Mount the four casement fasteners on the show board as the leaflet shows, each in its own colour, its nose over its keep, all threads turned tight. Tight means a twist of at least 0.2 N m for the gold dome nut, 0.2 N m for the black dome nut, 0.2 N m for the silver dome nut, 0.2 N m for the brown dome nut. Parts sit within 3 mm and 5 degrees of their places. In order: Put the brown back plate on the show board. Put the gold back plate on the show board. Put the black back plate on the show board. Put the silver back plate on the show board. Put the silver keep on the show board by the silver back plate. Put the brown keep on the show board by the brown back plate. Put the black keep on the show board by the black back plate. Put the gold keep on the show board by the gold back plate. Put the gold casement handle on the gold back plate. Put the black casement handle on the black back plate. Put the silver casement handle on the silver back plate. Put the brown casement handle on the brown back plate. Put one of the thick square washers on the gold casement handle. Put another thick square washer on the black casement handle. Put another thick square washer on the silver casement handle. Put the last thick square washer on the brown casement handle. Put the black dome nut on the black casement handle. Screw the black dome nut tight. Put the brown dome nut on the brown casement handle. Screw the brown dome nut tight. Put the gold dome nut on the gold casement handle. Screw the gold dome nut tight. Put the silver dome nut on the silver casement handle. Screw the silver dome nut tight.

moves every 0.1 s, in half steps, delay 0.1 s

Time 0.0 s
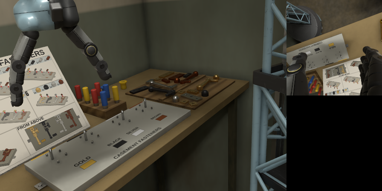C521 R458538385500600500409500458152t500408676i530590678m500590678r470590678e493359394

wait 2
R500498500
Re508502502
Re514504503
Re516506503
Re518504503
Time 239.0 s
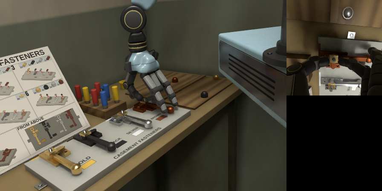C521 R497588470502600498576498435021t500476658i530608669m500521661r470609669e567428461

R533462510500510500500i500513490r500512491
R567478520500520500500i500509493
R596496532498528498500r500504497
R614506535496532498500i500504496
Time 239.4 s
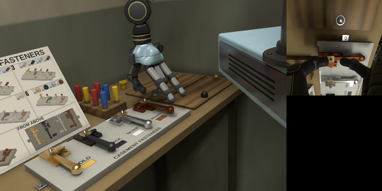C521 R506583473502600499570498428029t500473658i530621660m500526661r470623659e576421459

R620510537496534498500r500501499
R622512540498534498500
R616512537498532498500i500503497r500502498
R606512533496530498500
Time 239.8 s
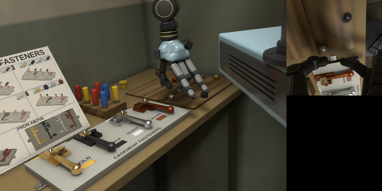C521 R530585481502600496551496414030t500472658i530621660m500526661r470623659e590419460

R590510528496526498500i500503497
R575508523498522498500
R555506517500516498500r500503497
R541504513500512500500i500503497
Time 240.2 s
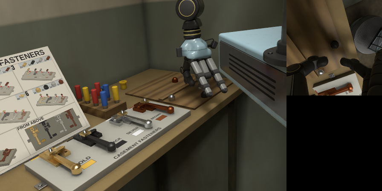C521 R548587486502600494535493406030t500472658i530620661m500526661r470623659e600419460

R526502508
R512500505i500503497
R502500502500500498500i500503497
Ri500503497
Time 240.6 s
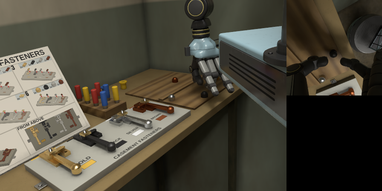C521 R552587488502600494531493405030t500472658i530618662m500526661r470622659e602420460

Ri500503497
hold
hold
R500510498
R500524498
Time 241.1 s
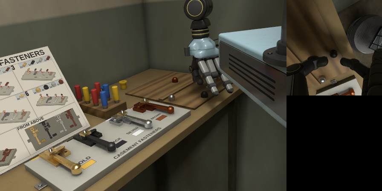C521 R552587488502600494531493405030t500472658i530616665m500526661r470622659e602420460

R500532498
R500532500
R500524500
R500518500
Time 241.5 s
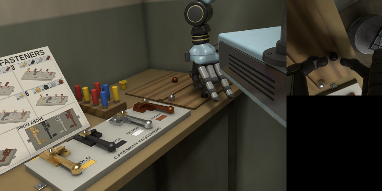C521 R552593488502600493531493405030t500472658i530616665m500526661r470622659e599424463

hold
hold
Rt500501500i500509492m500498500r500502498
R500500500t500505500m500495500
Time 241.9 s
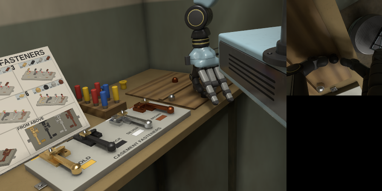C521 R552595488502600494531493405030t500472658i530616665m500526661r470622659e599425464

Rm500494500
Rt500504500m500494500
Rt500503500m500494500
Rt500499500m500498499
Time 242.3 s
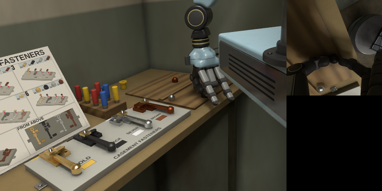C521 R552595488503600494531493405020t500476658i530620661m500520661r470621660e599425464

Rt500501498i500503497m500495497r500502498
Ri500501499r500499500
Rt500504498i500499500m500495498r500498501
R500498500i500499500m500494498r500499501
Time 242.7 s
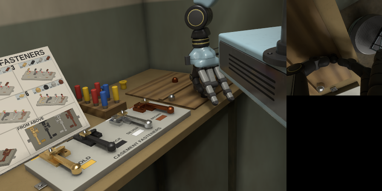C521 R552595488502600494531493405019t500476657i530618663m500518660r470618663e599425464

R500496500i500499500r500501500
R500494500t500505498i500501499m500492497r500500499
R500492500t500506498i500502499m500491496r500498501
R502488500i500502499m500490495r500493505
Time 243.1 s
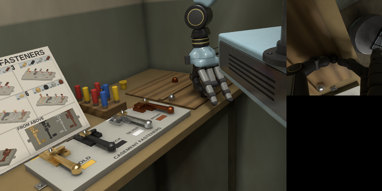C521 R552594488502600494531493405019t500476658i530611668m500518661r470615665e599424464

R502482500t500507497i500501499m500489495r500492505
R500476500i500498501m500489494r500492505
R500476500t500508496i500498501m500488494r500493504
R500480500t500509496m500487493r500492505
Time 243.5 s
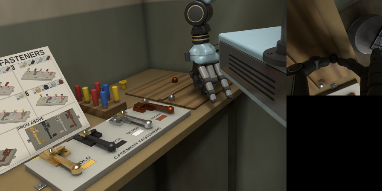C521 R552590488503600494531493405018t500476658i530608670m500518661r470607670e601421461

R500488498i500502499r500492504
R500494498
Ri500503498r500495502
hold
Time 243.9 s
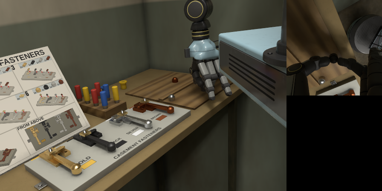C521 R552588488502600494531493405018t500476658i530607671m500518661r470598675e601420461

hold
R492480496500492500500
R481460487500482500500
R456452471500474500500
R433460456500466500500
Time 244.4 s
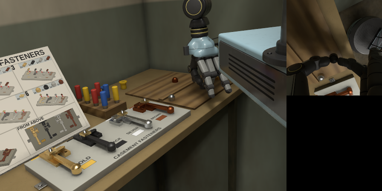C521 R550583486503600494538493408018t500476658i530606672m500518661r470596676e601416458

R407474440498458500500i500502499r500498501
R392484429498454500500
R388494425500452500500
R386498425500452500500
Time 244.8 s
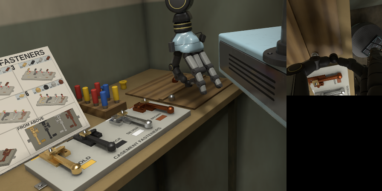C521 R531578473505600495564493423018t500476658i530607671m500518661r470595676e589415456

R386500425500452502500
R386500425500452502500
R386500425500450502500
R386498425500450500500
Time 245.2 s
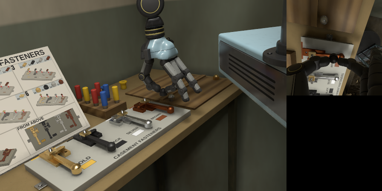C521 R508578458506600497586493449018t500476658i530608670m500518661r470594676e573419456

R386498425500452500500
R386500425500452502500
R387500423500452502500
R390500425500452502500
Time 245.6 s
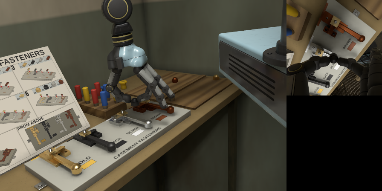C521 R485578443507600499598493482018t500476658i530608670m500518661r470594676e555425455

R396500430500454502500
R404500436500458502500
R419502445500466500500
R435504454500472500500
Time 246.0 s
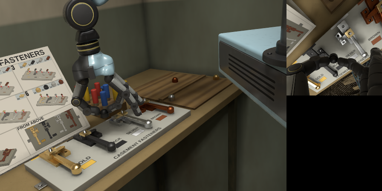C521 R464578429507600501599493514018t500476658i530608670m500518661r470594676e540433452

R452506467500478502500
R467506478500484502500
R483506489500492502500
R492504496
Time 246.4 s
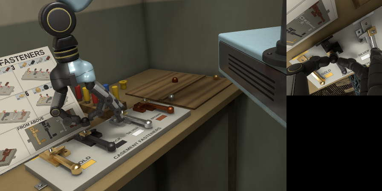C521 R454580423507600502596493528018t500476658i530608670m500518661r470594676e533437450

hold
R502498500500500500500
hold
hold
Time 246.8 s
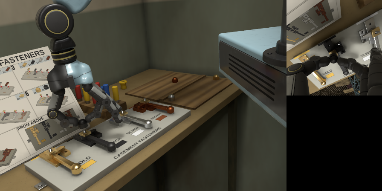C521 R454580422507600502596493528018t500476658i530608670m500518661r470594676e533437450

R500500500
R500504500
R500510500
R502512500
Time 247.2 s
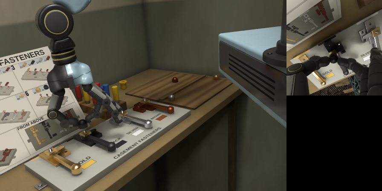C521 R454581422507600502596493528018t500476658i530608670m500518661r470594676e533438450

R502512500
R502510500
R500510500
R500510500
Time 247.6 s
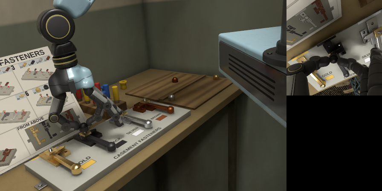C521 R454584422507600502596493528018t500476658i530608670m500518661r470594676e532439451

R500508500
R500498500
hold
hold
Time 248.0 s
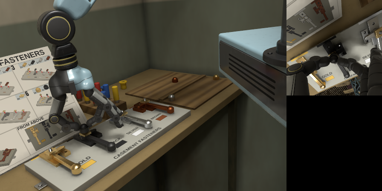C521 R454584422507600502596493528018t500477658i530608670m500518661r470594676e532439451

hold
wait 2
R500500500500540500500e489484481
R500500500500580500500
R500500500500602500500e479464457
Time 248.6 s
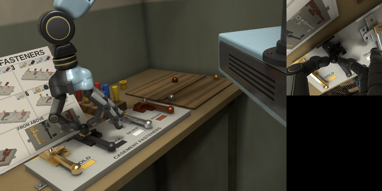C521 R454584422507600500600493503018t500477658i530608670m500519661r470594676e530437448

R500502500500606500500
R500502500500606500500
R500502502500606500500
R500502502500608500500e484472461
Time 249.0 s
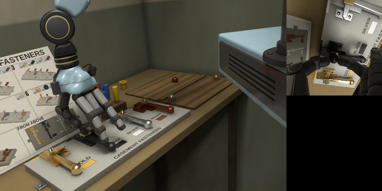C521 R454584422505600495575493434018t500477658i530608670m500519661r470594676e528430440

R500502502500610498500
R500502500498610500500t500505497m500491496
R500502500500610500500t500501499m500498499
R500502500500592500500t500499500m500501500
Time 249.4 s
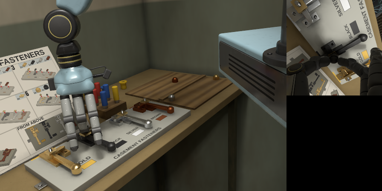C521 R454584422500600493506493400018t500477658i530608670m500519661r470594676e525424432

R500502500500516500500
R502502500500436500500t500498500m500502500e508516527
R502500502500394500500
R500500500500386500500t500497500m500503500
